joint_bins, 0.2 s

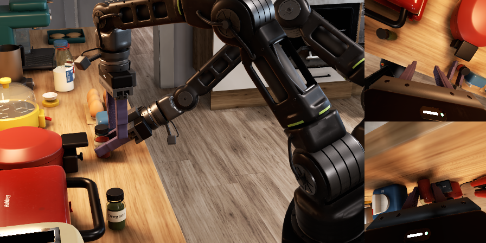R joints -2 52 13 93 -22 -13 -17, 720 57 913, 69 52 -50, -60 80 0, 40. L joints -30 35 -28 74 -4 76 -118, 579 158 1037, 0 0 -100, 82 -57 0, 54. Torso joints 551. Camera -235 1171 1595, 49 -78 -39, -85 -53 0

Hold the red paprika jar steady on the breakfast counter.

124 124 125 134 132 125 128 2 129 130 130 126 128 128 123 126 128
